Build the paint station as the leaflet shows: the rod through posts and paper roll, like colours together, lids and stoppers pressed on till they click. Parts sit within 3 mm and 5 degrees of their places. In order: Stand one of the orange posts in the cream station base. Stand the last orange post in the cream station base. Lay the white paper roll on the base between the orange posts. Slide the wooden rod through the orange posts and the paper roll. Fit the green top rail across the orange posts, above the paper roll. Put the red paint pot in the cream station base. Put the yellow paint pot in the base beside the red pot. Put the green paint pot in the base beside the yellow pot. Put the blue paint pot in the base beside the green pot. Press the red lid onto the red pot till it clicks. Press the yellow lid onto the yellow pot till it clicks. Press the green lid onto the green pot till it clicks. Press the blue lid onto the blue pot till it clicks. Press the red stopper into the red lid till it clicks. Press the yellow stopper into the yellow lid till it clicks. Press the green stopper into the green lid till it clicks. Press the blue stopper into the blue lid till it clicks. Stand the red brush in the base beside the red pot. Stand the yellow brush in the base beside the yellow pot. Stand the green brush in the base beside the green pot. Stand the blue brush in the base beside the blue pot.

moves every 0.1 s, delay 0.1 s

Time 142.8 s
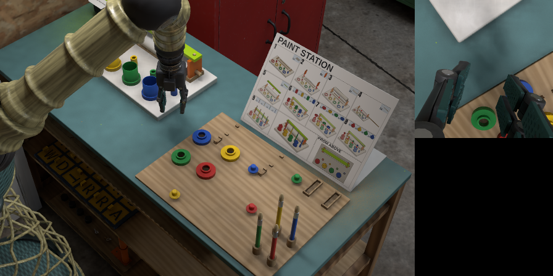C547 R476823581500600501599500490046e472676500

R525505456e507504460
R525505456e506504460
R525506455e505506458
R525505456e503507459
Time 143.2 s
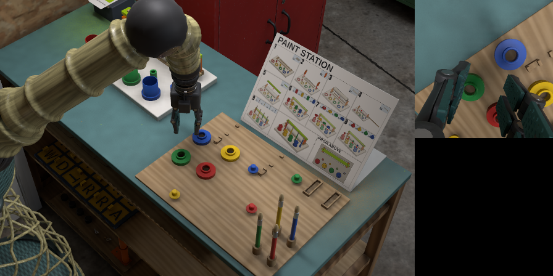C547 R485825564500600501599500490046e474678486

R525506456e502507460
R524508459e502508464
R518513469e503509477
R511515481e504509492
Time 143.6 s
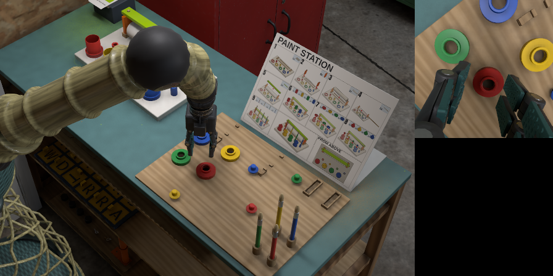C547 R496829545500600501599500490046e475682468

R505510492
R501503498
hold
hold
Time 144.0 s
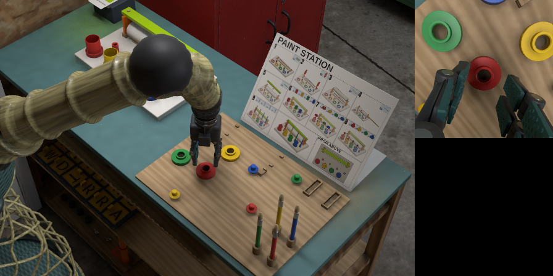C547 R498832542500600501599500490046e477684465

R500509501
R500518501
R500521501
R500519501e508510511
